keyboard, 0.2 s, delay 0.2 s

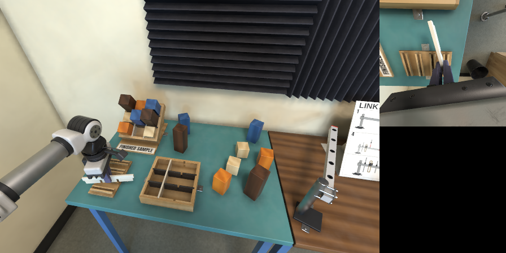R -285 539 384, 0 100 1, 7 1 -100, 5. Base. Camera 620, 0 63 78, 100 0 0

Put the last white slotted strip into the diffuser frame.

> d25 r3 w2 q8 x5
